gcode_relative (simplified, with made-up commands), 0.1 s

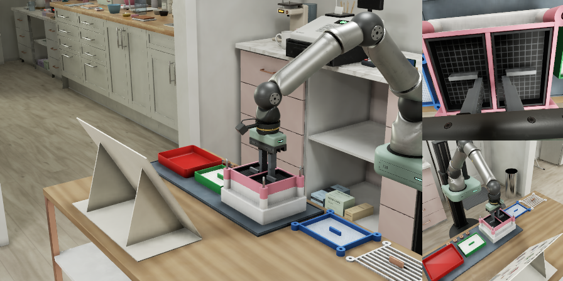R 634 -35 114, 0 0 -100, 0 -100 0, 26. Base. Camera 1656 1224 771, -52 -79 -33, -83 56 -2

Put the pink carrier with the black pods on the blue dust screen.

G91 G1 X0.0 Y0.0 Z-0.5 A0.0 B0.0 C0.0 S2.3
